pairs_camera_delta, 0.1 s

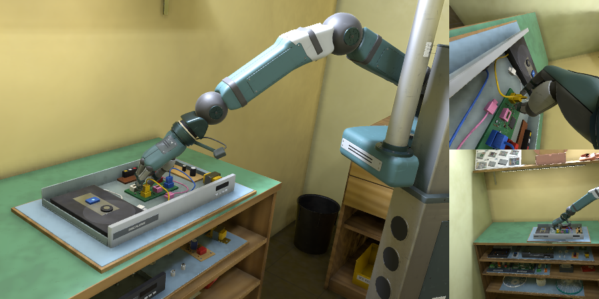R -184 82 1025, -43 71 56, -66 18 -73, 9, tips 12 30 124, 15 64 125, 7 45 64. Base. Camera 490, 10 -94 -33

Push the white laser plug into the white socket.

position x=+0 y=-1 z=+0 grip=+1 thumb thumb_x=+3 thumb_y=-1 thumb_z=+0 index index_x=+0 index_y=+1 index_z=+0 middle middle_x=+0 middle_y=+0 middle_z=+5 | base forward=+0 left=+0 turn_left=+0.0
